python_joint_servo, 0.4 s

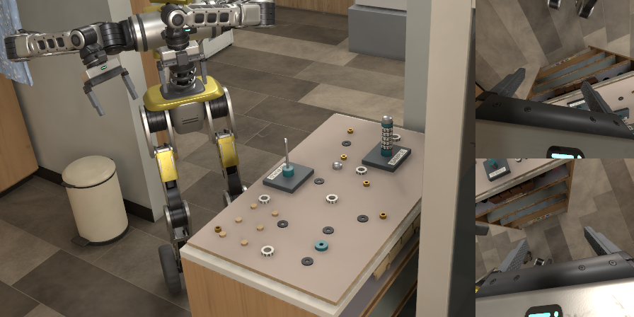R joints 129 74 -108 121 -80 73 18, 426 -256 246, 44 25 -86, 50 -87 0, 110. L joints 106 4 -81 81 -75 102 -99, 400 -51 250, 0 0 -100, 0 100 0, 110. Torso joints 432. Base. Camera 2201 -304 1080, -83 18 -52, 27 96 -10
right.servo_j([2.245, 1.288, -1.879, 2.117, -1.400, 1.268, 0.320])
right.gripper.move(0.110)
left.servo_j([1.857, 0.068, -1.412, 1.422, -1.308, 1.783, -1.735])
left.gripper.move(0.110)
torso.move(0.432)
base.move(0.000, 0.000, 0.000)

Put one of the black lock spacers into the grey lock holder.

right.servo_j([2.237, 1.279, -1.881, 2.104, -1.396, 1.260, 0.306])
left.servo_j([1.854, 0.069, -1.415, 1.414, -1.310, 1.783, -1.744])
base.move(0.028, 0.000, -0.024)
